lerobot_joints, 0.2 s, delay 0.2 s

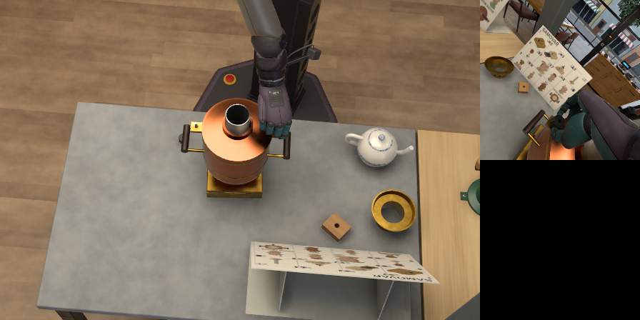R joints 6 55 28 121 9 -26 -41, 448 189 1063, 0 0 -100, 80 59 0, 13, tips 15 28 124, 16 67 125, 6 44 74, -10 40 66, -21 39 60. Torso joints 974. Base. Camera 1236 417 2571, -40 -16 -90, -44 90 3
{"j1.pos": 6.1, "j2.pos": 54.8, "j3.pos": 28.0, "j4.pos": 121.1, "j5.pos": 9.0, "j6.pos": -26.0, "j7.pos": -41.5, "grip.pos": 13, "thumb_x.pos": 15.1, "thumb_y.pos": 27.8, "thumb_z.pos": 124.4, "index_x.pos": 15.5, "index_y.pos": 67.4, "index_z.pos": 125.3, "middle_x.pos": 6.2, "middle_y.pos": 43.5, "middle_z.pos": 73.7, "ring_x.pos": -9.6, "ring_y.pos": 40.1, "ring_z.pos": 65.9, "little_x.pos": -21.5, "little_y.pos": 39.0, "little_z.pos": 59.6, "t1.pos": 974.0, "forward.pos": 0.0, "left.pos": 0.0, "turn_left.pos": 0.0}

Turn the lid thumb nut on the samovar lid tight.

{"j1.pos": -1.5, "j2.pos": 53.6, "j3.pos": 25.2, "j4.pos": 122.0, "j5.pos": 24.3, "j6.pos": -33.3, "j7.pos": -36.9, "grip.pos": 0, "thumb_x.pos": 15.5, "thumb_y.pos": 36.6, "thumb_z.pos": 122.7, "index_x.pos": 16.0, "index_y.pos": 59.1, "index_z.pos": 123.5, "middle_x.pos": 6.2, "middle_y.pos": 43.6, "middle_z.pos": 72.3, "ring_x.pos": -9.6, "ring_y.pos": 40.1, "ring_z.pos": 64.4, "little_x.pos": -20.9, "little_y.pos": 39.0, "little_z.pos": 58.1, "t1.pos": 973.9, "forward.pos": -0.1, "left.pos": 0.0, "turn_left.pos": 0.0}
